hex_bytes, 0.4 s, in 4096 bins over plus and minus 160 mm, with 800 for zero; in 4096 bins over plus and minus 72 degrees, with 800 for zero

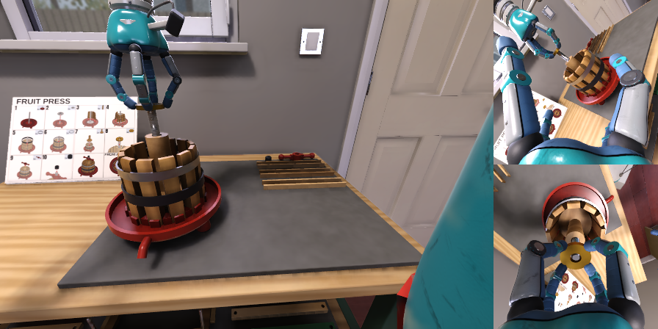R -172 33 350, -1 100 0, -96 -1 -26, 41, tips 0 -26 123, 25 0 123, 0 29 123, -29 0 122. L -282 82 163, 59 13 80, 80 8 -60, 120, tips 0 67 123, 93 0 112, 0 -66 123, -93 0 112. Base. Head -46 24. Camera 298, 0 41 91, 100 0 0

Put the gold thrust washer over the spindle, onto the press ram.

7FA7FA9F5800800800CA98008008008008008008008008008008008008008008008008008000CC800800800800800800800800800800800800800800800800800
